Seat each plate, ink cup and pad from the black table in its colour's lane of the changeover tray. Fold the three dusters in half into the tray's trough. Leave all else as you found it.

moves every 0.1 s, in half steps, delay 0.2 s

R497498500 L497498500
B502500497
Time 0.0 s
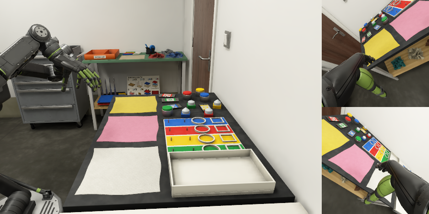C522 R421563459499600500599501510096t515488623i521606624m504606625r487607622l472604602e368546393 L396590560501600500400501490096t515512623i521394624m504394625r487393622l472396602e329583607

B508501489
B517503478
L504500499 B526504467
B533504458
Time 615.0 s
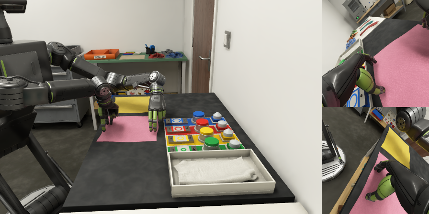C522 R436614482500599485502515599080t515499624i524594625m506594625r490541566l478539560e383553418 L491613481500599484501516599081t515501624i523406626m506406625r490460566l478461560e433583552

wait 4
L497502500
R497502500
hold
R497500495m499501501 L498502497
R497500490 L497500492
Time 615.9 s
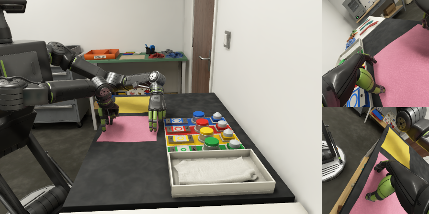C522 R436615482500599485501515599079t515499624i524594625m507594625r490541566l478539560e383553418 L491613481500599485501515599080t515501625i523406626m506406625r490460566l478461560e433583552

R497500485 L496500488t500499500
R497502482 L496500483t500497500
R497500482 L496500483
R497500482m500495501 L497500485t501495500
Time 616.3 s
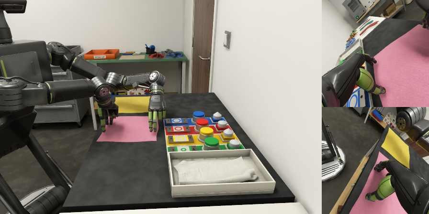C522 R436614481500599485501515599082t515499624i524594625m506598625r490541566l478539560e382553416 L491613480499599485501515599083t515504624i523406626m506406625r490460566l478461560e433583550

R497500482m500494501 L497498485t501495500
R497500482m500494500 L497498485499500498500t501494500
R497500482m500493500 L497498485
R497500482m500493500 L497498485
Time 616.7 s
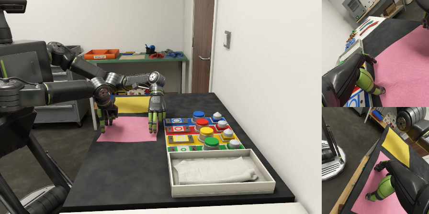C522 R436614478500599485501515599082t515499624i524594625m506598626r490541566l478539560e381553415 L491613477500599485501515599081t515501624i523406626m506406625r490460566l478461560e433583548

R498498484 L497498485
R497498485m501496500 L497498485
R496500488 L497498490t499498501
Ri499499501m501499500
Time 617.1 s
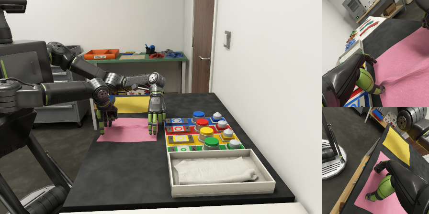C522 R436614475500599485502515599079t515499624i524594625m506592626r490541566l478539560e380553413 L491613474500599485501515599079t516499624i523406626m506406625r490460566l478461560e433582546

R498500497m500502500 Lt499499501
Rm500503500
Rm499503500 L497500500
R498494501t500512500i500488500m500488500 L497496502t499489500i500511500m500512500
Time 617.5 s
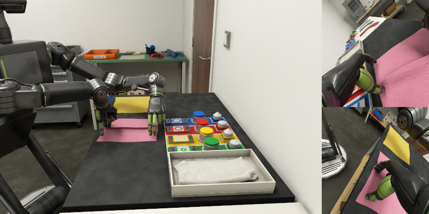C522 R436614474500599485502515599079t515499624i523595625m507592625r490541566l478539560e380553413 L491613473500599485501515599079t516499625i523406626m506406625r490460566l478461560e433582546

R497488507m500488500 L497488507
R498486511500500497500t500512500i500489500m500488500 L497484510502500499500i500511499m500512500
R496488515505498494500t500511500i500489500m500488500 L496488512505500494500t500491499i500511499m500512500
R496494515507498490500t500511500i500488500m500495500 L494494516507500490500t500491500i500512500m500511500
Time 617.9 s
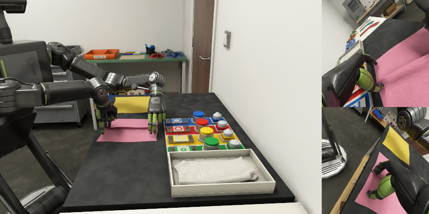C522 R436613475500599485502515599057t515510624i523583626m507581625r490541566l478539560e381552413 L491612474500599485501515599058t515490625i523417625m506417625r490460566l478461560e434582547

R496500515509500489500t500509500i500494500m500494500 L494498516507500490500t500490500i500505500m500505500
R497500517509500489500t500502500i500495500m500497500 L494498516509498489500t500497500i500504500m500504500
R498500518511498487500t500503500 L494500516511498487500t500497500i500502500
R497500517509498489500i500496499m500498499r500500499l501500499 L494500516509500489500i500501500m500501500
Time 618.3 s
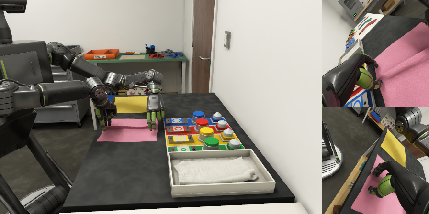C522 R436613479508599491502509600038t515521624i523574626m507573626r490541566l478539560e379554411 L490611478508599491502508600039t515480625i523426625m506426625r490460566l478461560e433583551

R496502515509500489500t500502500i500499500m500499500r500499500l501500500 L496500515507500490500t501494499i500503500m500503499r500499498l501499498
R496500512507500490500 L496500512506500491500t500498500i500501500m500501500r500499500l501500500
R497500510505500494500 L494500509505500494500t501494499i500503500m500503500r500500499l501500499
R498500504502500496500 L496498505505500497500t500501500i500500501m500499500r500500501l500500501
